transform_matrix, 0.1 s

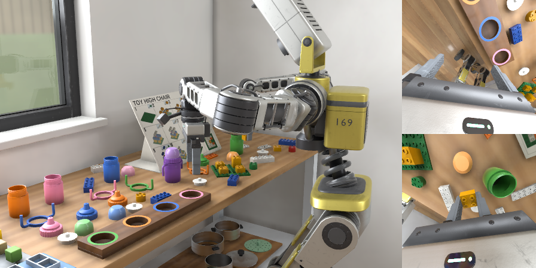R 347 -385 92, 0 0 -100, 70 -71 0, 31. L 310 290 173, 0 0 -100, 50 -87 0, 110. Base. Camera -157 1414 545, 36 -90 -23, -93 -37 0
right matrix: 0.715 0.700 0.001 0.347 0.700 -0.715 -0.004 -0.385 -0.002 0.004 -1.000 0.092; gripper: 0.031
left matrix: 0.865 0.501 -0.002 0.310 0.501 -0.865 0.002 0.290 -0.001 -0.002 -1.000 0.173; gripper: 0.110
base: 0.000 0.000 0.000

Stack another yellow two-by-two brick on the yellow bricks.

right matrix: 0.762 0.648 -0.002 0.362 0.648 -0.762 0.001 -0.332 -0.001 -0.001 -1.000 0.092; gripper: 0.021
left matrix: 0.865 0.501 -0.002 0.310 0.501 -0.865 0.001 0.290 -0.001 -0.002 -1.000 0.172
